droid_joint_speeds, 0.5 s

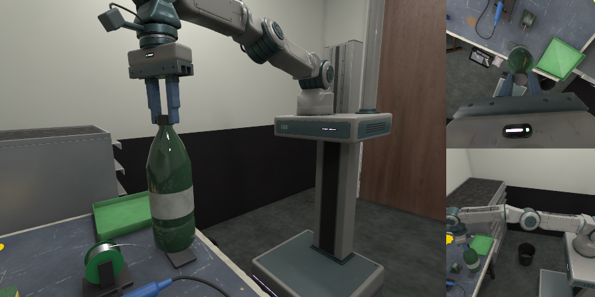R joints -8 75 25 18 -24 89 166, 768 151 1018, -1 -1 -100, 50 -86 0, 30. Torso joints 602. Camera 910 553 1028, -55 -82 -18, -82 56 -4

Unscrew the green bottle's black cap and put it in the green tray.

[0.03, -0.01, 0.07, 0.09, -0.06, -0.07, -1.12, 1.00, 0.000]
